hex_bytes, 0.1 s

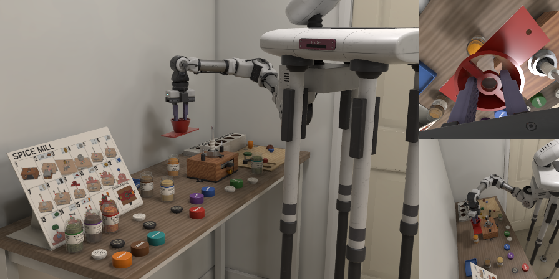R -120 381 1970, -1 100 0, 88 1 48, 30. Base. Camera 620, 0 23 97, 100 0 0

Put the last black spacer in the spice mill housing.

7888E9789800800800FEF800800800
